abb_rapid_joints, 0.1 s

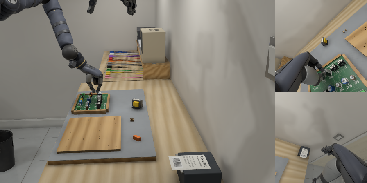R joints 104 12 -74 82 -114 96 -115, 591 12 528, 0 0 -100, 100 0 0, 96, tips 15 -12 123, 21 106 124, 4 106 125, -13 107 122, -28 104 102. L joints 29 98 -89 118 -7 -37 111, 304 508 105, -2 9 -100, -93 -36 -1, 0, tips 15 -38 124, 17 -55 125, 7 -44 68, -10 -42 60, -21 -40 54. Torso joints 832. Camera 878 -752 585, -26 91 -34, 96 27 -2
T_ROB_R: MoveAbsJ [103.6,12.2,-74.4,82.0,-114.2,96.4,-114.7], vmax, fine, tool0;
T_ROB_R: g_MoveTo 96.0;
T_ROB_R: Set_thumb [15.0,-12.0,123.1];
T_ROB_R: Set_index [21.1,105.6,124.2];
T_ROB_R: Set_middle [4.0,106.3,125.3];
T_ROB_R: Set_ring [-12.5,106.7,121.6];
T_ROB_R: Set_little [-28.1,104.4,102.2];
T_ROB_L: MoveAbsJ [29.2,98.4,-89.1,118.4,-6.9,-36.8,110.9], vmax, fine, tool0;
T_ROB_L: g_MoveTo 0.0;
T_ROB_L: Set_thumb [14.8,-37.6,124.3];
T_ROB_L: Set_index [16.5,-54.7,125.2];
T_ROB_L: Set_middle [6.6,-43.6,67.6];
T_ROB_L: Set_ring [-9.7,-41.8,59.9];
T_ROB_L: Set_little [-21.0,-40.1,54.4];
Set_torso [832.4];

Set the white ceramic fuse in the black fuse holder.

T_ROB_R: MoveAbsJ [103.6,12.2,-74.4,82.0,-114.1,96.4,-114.8], vmax, fine, tool0;
T_ROB_L: MoveAbsJ [32.4,102.6,-99.4,117.6,-19.8,-34.3,121.1], vmax, fine, tool0;
T_ROB_L: Set_thumb [15.0,-41.1,123.4];
T_ROB_L: Set_index [17.1,-51.2,124.3];
T_ROB_L: Set_middle [6.6,-43.6,67.4];
T_ROB_L: Set_ring [-9.8,-40.8,60.8];
T_ROB_L: Set_little [-20.6,-40.1,54.3];
